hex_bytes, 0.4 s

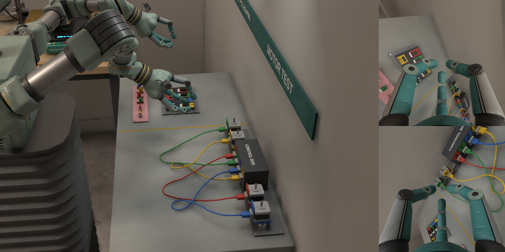R -11 717 1231, 79 60 8, -60 80 -6, 29, tips 0 -22 146, 20 11 147, -19 11 147. L -77 666 1589, 73 64 23, 61 -77 19, 21, tips 0 18 147, 16 -9 147, -16 -9 146. Base. Camera 914, -1 55 84, 100 1 0

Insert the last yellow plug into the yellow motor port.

8007FF805800800800CC8800800800800800800800800800800800800800800800DA1800800800800800800800800800800800800
